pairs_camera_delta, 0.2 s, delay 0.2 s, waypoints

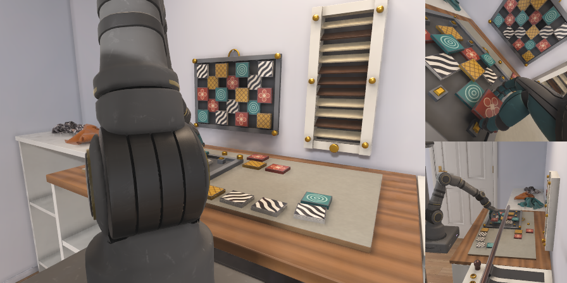R -64 45 753, 2 98 21, 54 -19 82, 51, tips 13 7 105, 18 71 106, 3 71 105. Base. Camera 270, -1 -98 -21

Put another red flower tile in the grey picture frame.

position x=-92 y=-3 z=+23 rotation rx=+0.1 ry=-0.1 rz=+0.4 grip=-15 thumb thumb_x=+1 thumb_y=+16 thumb_z=-1 index index_x=+0 index_y=-9 index_z=+0 middle middle_x=+0 middle_y=-4 middle_z=-1 | base forward=+0 left=+0 turn_left=+0.0
